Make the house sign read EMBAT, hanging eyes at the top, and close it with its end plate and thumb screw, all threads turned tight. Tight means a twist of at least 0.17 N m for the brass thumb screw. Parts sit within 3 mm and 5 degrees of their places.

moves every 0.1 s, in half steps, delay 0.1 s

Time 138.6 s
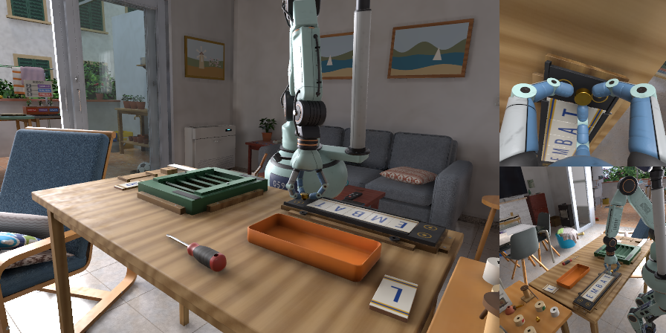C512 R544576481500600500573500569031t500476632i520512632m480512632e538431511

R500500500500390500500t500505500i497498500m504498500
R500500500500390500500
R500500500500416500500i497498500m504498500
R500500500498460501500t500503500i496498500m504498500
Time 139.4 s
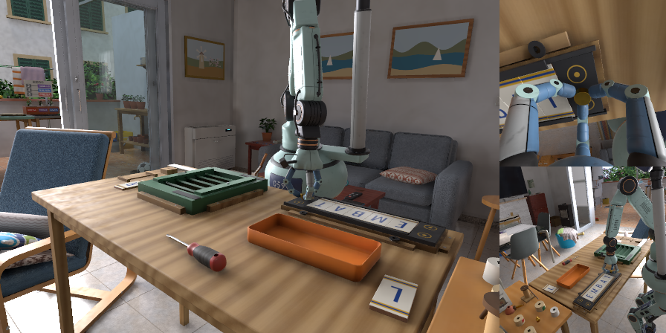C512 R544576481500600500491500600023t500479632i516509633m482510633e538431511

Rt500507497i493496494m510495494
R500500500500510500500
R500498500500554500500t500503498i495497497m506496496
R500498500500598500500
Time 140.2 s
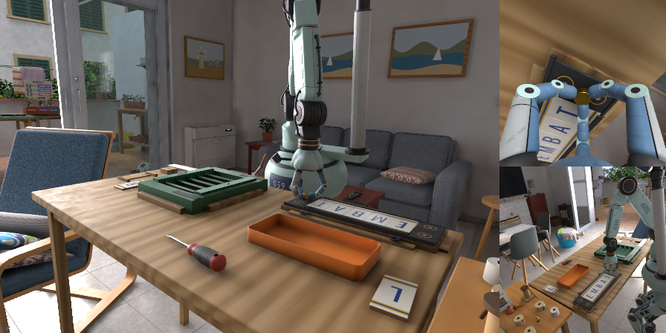C512 R544576482500600500575500566020t500482631i516508632m485509632e538431511

R497500499500618500500
R500500500502618499500m509494494
R500498500500618500500
R500500500500616500500m508494494
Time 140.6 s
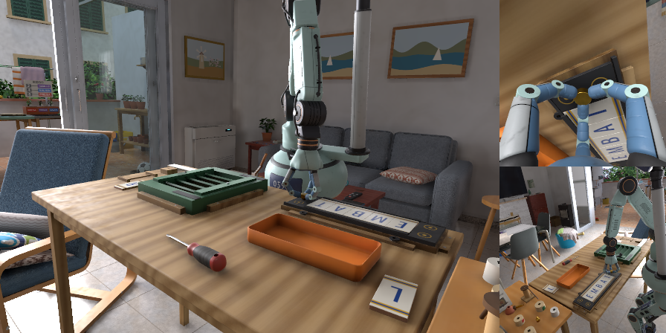C512 R544576482500600500598500481019t500482631i516509632m485510632e538431511

R500500500500616500500
R498498501500620500500
R498498501499618498500
R500500500499616498500
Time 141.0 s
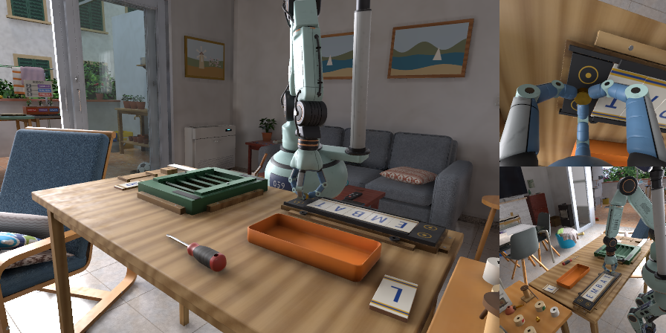C512 R544576482499600500547500412019t500482631i516509632m485509632e538431511

R500500500500618500500
R500498500500620500500
R498498501499620498500
R498498501499618498500
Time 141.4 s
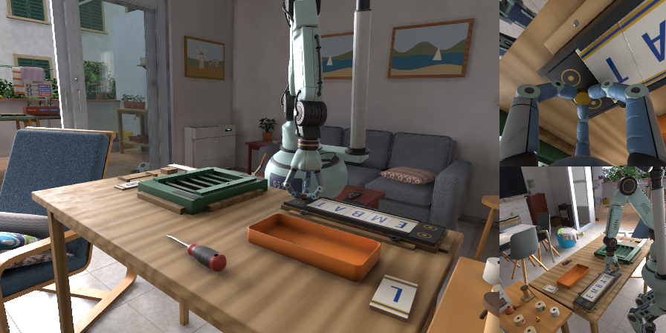C512 R544576481500600500460500408019t500482631i516508632m485509632e538431511

R500498500500616500500
R500500500500618500500
R500498500500618500500
R500498500500618500500
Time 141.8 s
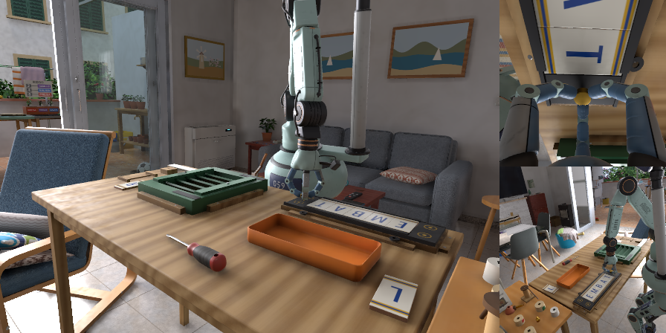C512 R544576482500600500404500473019t500482631i516508632m485509632e538431511

R500500500499618498500i491498496
R500498500499618498500t500504498i494499497m506496496
R500498500500618500500t500501499i498499499m502499499
R500500500500608500500t500499500i501500500m499501500
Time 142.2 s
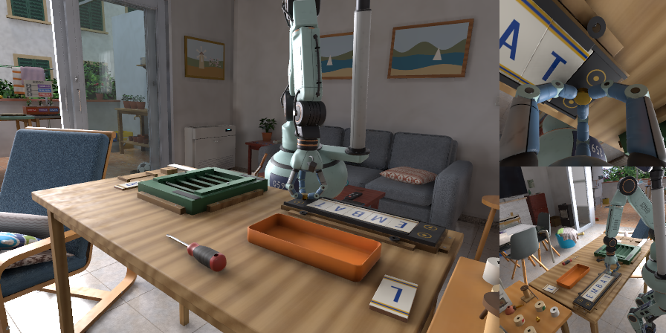C512 R544576482500600500419500558020t500482631i515509632m485509632e538431511

R498500501500564500500t500496500i503502500m497501500
Rt500496500i504502500m496501500
R500500500
Ri502501500m497502500
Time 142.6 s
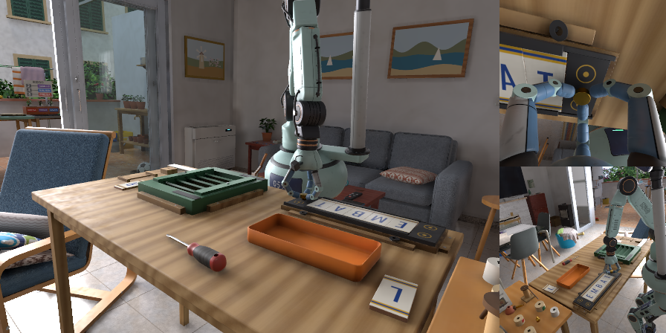C512 R544576482500600500448500585027t500478632i519510632m482511632e538431511

R500500500500488500500t500499501i501501500
R500500500500446500500t500499501i501501500m499501500
R500500500500404500500
R500500500500386500500
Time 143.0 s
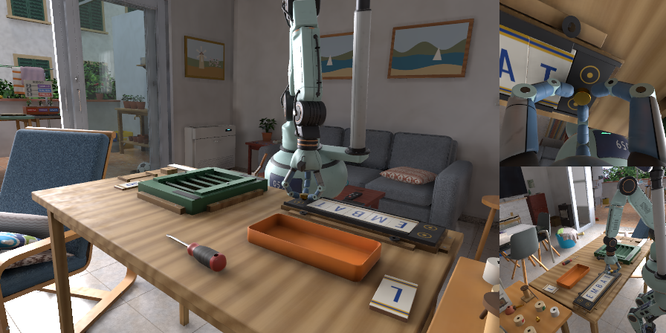C512 R544576482500600500419500559031t500476632i521511632m480512632e538431511

R500500500500382500500
R500500500500380500500
R500500500500382500500
R500500500500382500500
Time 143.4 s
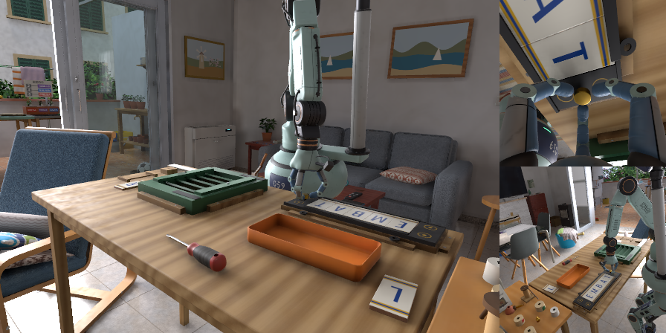C512 R544576482500600500401500484031t500476633i521511632m480512632e538431511

R500500500500382500500
R500500500500384500500
R500500500500382500500
R500500500500382500500
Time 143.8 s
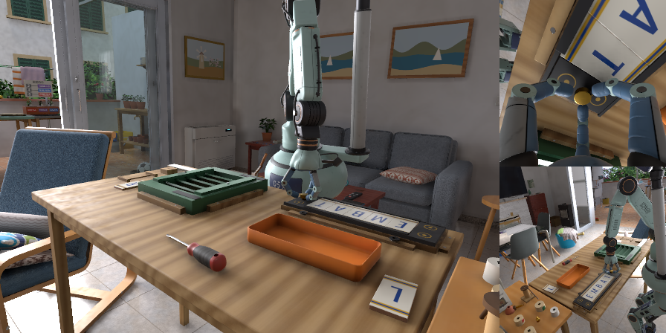C512 R544576482500600500451500413031t500476633i521511632m480512632e538431511

R500500500500382500500
R500500500498380501500
R500500500498382501500
R500500500501384502500
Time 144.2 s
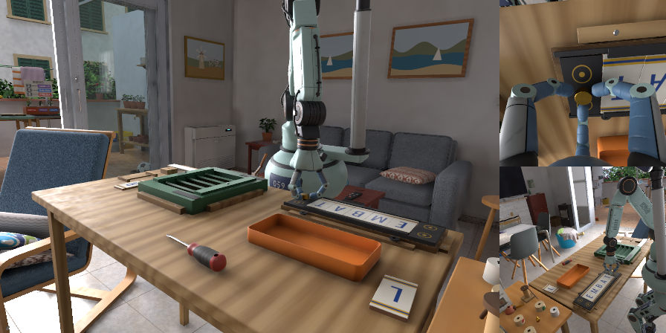C512 R544576482500600500537500407031t500476633i521511632m480512632e538431511

R500500500501380502500
R500500500500382500500
R500500500500382500500
R500500500500382500500
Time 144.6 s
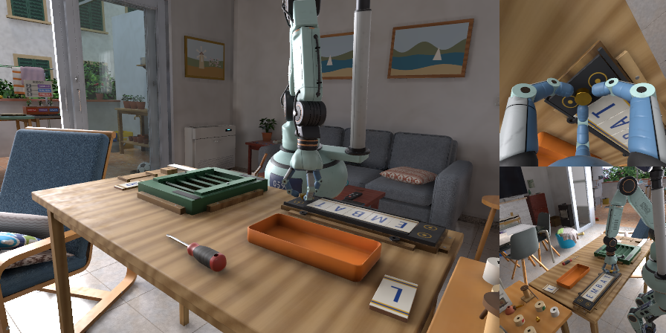C512 R544576482500600500596500471031t500476633i521511632m480512632e538431511

R500500500500382500500
R500500500500380500500
R500500500500384500500
R500500500498384501500
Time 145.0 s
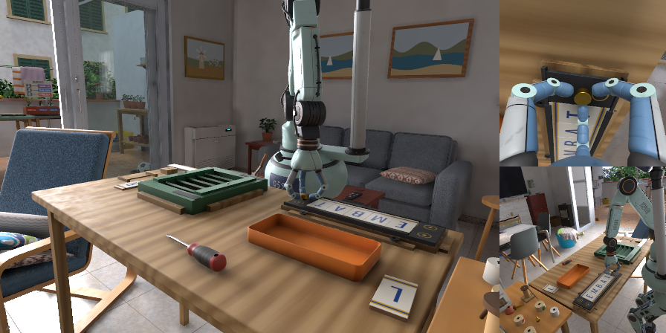C512 R544576482500600500582500557031t500476633i521511632m480512632e538431511

R500500500498380501500t500505500i496498500m504497500
R500500500501382502500
R499500498501392502500t500505500i496498500m504497500
R500500500500438500500t500504500i496498500m504498500
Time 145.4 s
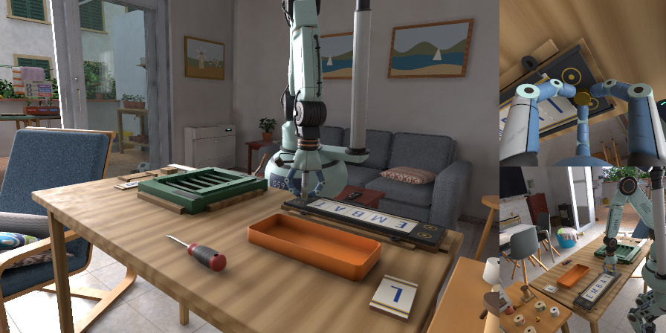C512 R544576481500600500499500600023t500481633i517509632m483510633e538431511

Rt500498500i496498500m501500500
R498500501500498500500t500499499i499500500m501500499
Rt500502498i497499498m505498497
R500500500500512500500t500505497i494497496m508496495
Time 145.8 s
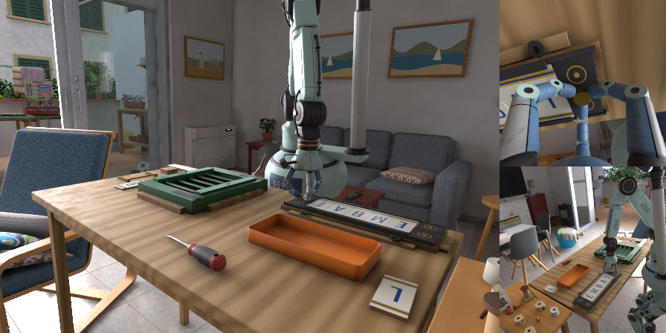C512 R544576482500600500490500599022t500480632i516509633m483509633e538431511

R500500500500554500500
R500500500499596498500t500504498
R500498500499616498500t500504498i494498497
R500498500500618500500t500505498i493497496m508495495
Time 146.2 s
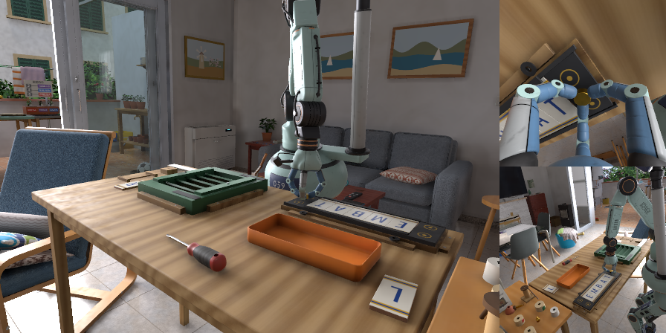C512 R544576482500600500548500588020t500482632i515508632m484509632e538431511

R500500500500620500500t500506497i492497495m509494494
R499500498500618500500
R499500498500620500500i491497495
R500500500500618500500
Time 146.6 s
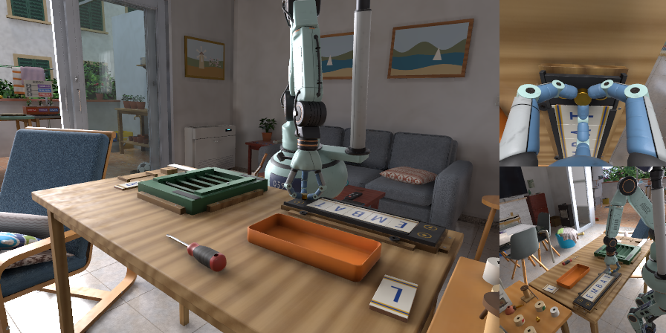C512 R544576482500600500596500527019t500483632i515508632m484510632e538431511

R500500500499618498500
R499500498499618498500
R499500498500618500500
R499500498500618500500
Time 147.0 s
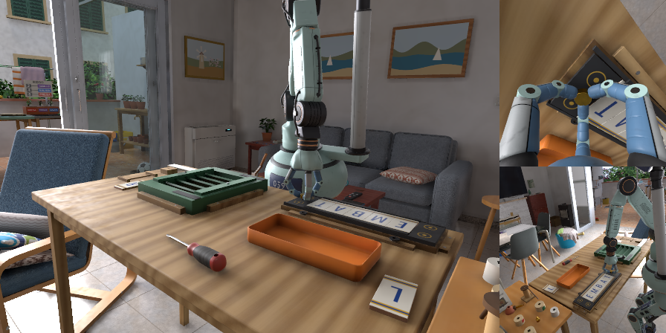C512 R544576482500600500575500433019t500483632i515508632m485510632e538431511

R499500498499618498500
R499500498499618498500
R497500499500618500500
R497500499500620500500
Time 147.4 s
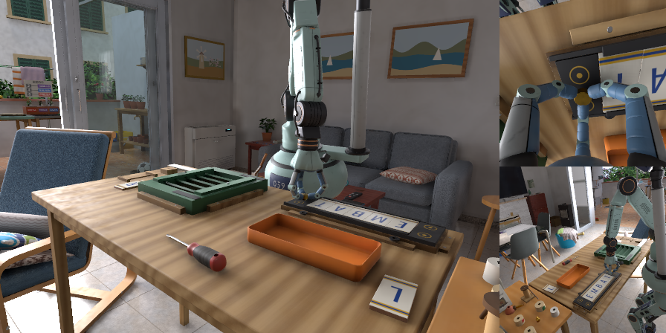C512 R544576482500600500505500400019t500483632i516508632m485510632e538431511

R497500499499618498500
R497500499499620498500
R498500501500618500500
R498500501500618500500
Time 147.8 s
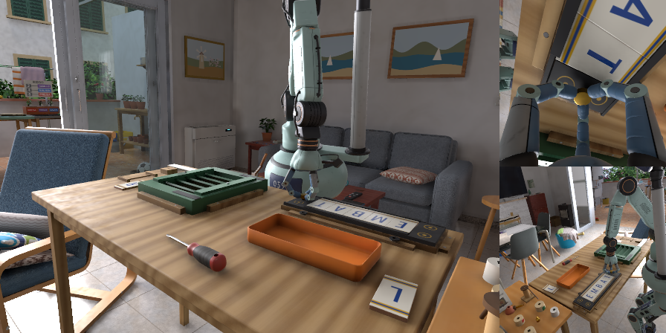C512 R544576481500600500425500434019t500482632i516508632m485509632e538431511

R498500501500620500500i490498495m507493495
R498500501500618500500
R498500501499618498500
R498500501499618498500t500504498i493499497m506495496
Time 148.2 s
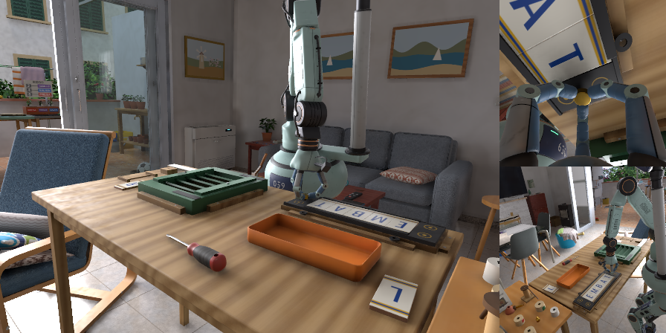C512 R544576481500600500401500517019t500482632i515508632m484509632e538431510

R498500501500618500500t500501499i498499499m502499499
R500500500500608500500t500499500i502500500m499501500
R500500500500564500500t500497500i503502500m498502500
Rt500495500i504503500m496502500
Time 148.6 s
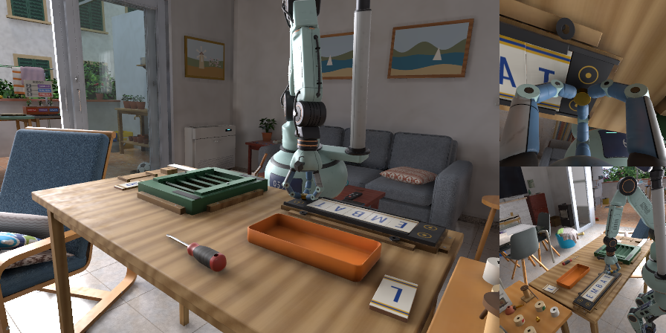C512 R544576482500600500446500584023t500480632i517508632m483510633e538431511

R500500500t500496500
Rt500498500i503502500
R500500500500488500500
R500500500500446500500
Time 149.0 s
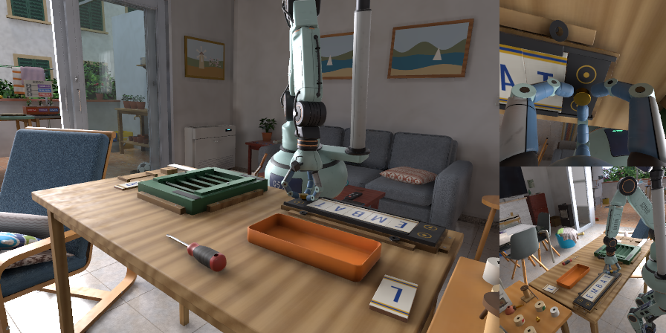C512 R544576482500600500444500583030t500477632i520511632m480512633e538431511

R500500500500402500500
R500500500500384500500
R500500500500382500500i500501501
R500500500500382500500
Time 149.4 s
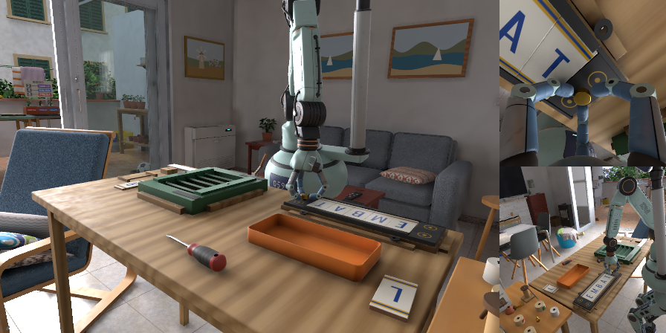C512 R544576482500600500404500528031t500477632i521511632m480512633e538431511

R500500500500382500500
R500500500500380500500
R500500500500382500500
R500500500500382500500
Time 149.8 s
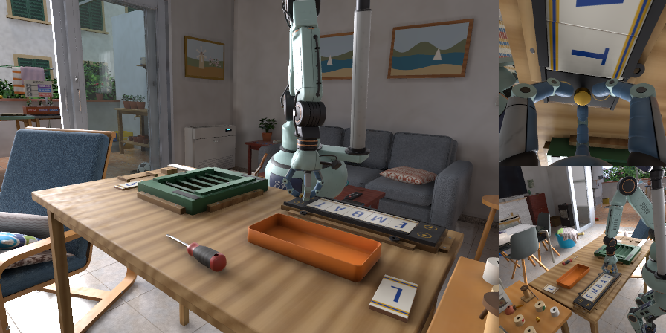C512 R544576482500600500418500442031t500477632i521512633m480512633e538431511

R500500500500384500500
R500500500500382500500
R500500500498380501500
R500500500498382501500
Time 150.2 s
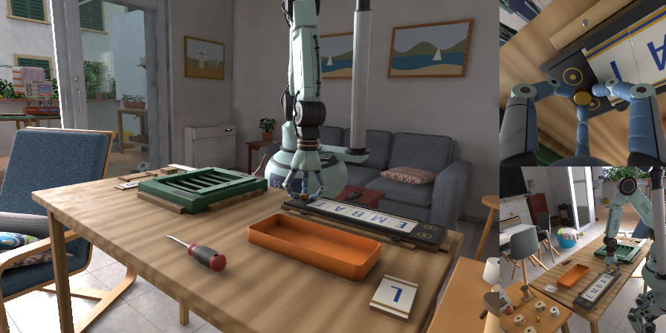C512 R544576481500600500494500400031t500477632i521512633m480512633e538431511

R500500500501384502500
R500500500501382502500
R500500500500382500500
R500500500500380500500
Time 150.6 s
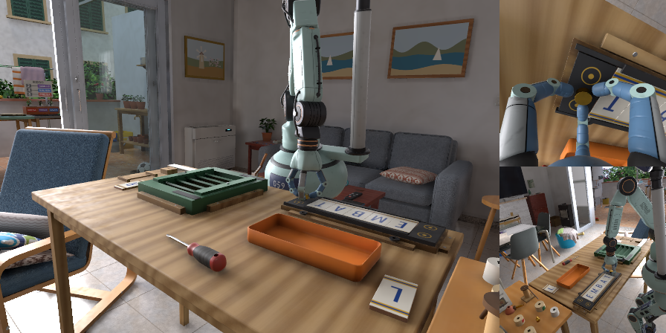C512 R544576482500600500574500433031t500477632i521512633m480512633e538431510

R500500500500380500500
R500500500500384500500
R500500500500382500500
R500498500498380501500
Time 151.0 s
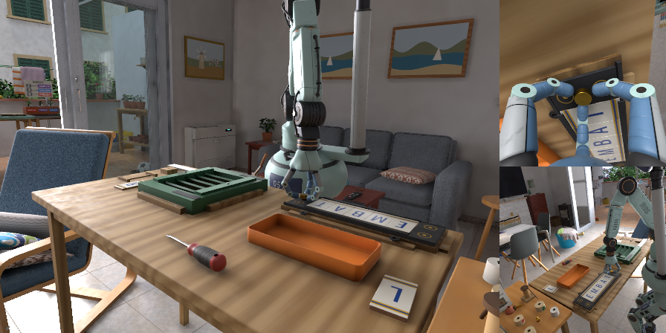C512 R544576482500600500599500517031t500477632i521512633m480512633e538431510

R500498500498382501500
R500500500501382502500
R500500500501382502500t500505501i495497500m505497500
R500500500500384500500
